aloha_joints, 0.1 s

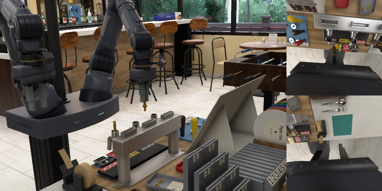R joints 1 15 -22 86 -14 73 -19, 430 -412 311, 0 0 -100, 0 -100 0, 30. L joints -36 37 -14 95 -12 58 31, 453 43 226, 0 0 -100, 0 -100 0, 8. Torso joints 573. Base. Camera 1292 -952 579, -63 74 -25, 77 64 -4
[-0.634, 0.645, -0.243, 1.651, -0.208, 1.017, 0.548, 0.07, 0.017, 0.256, -0.381, 1.500, -0.245, 1.277, -0.326, 0.27, 0.573, 0.000, 0.000, 0.000]

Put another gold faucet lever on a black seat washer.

[-0.686, 0.752, -0.212, 1.502, -0.176, 1.079, 0.613, 0.00, 0.017, 0.256, -0.381, 1.500, -0.244, 1.278, -0.326, 0.27, 0.573, 0.000, 0.000, 0.000]
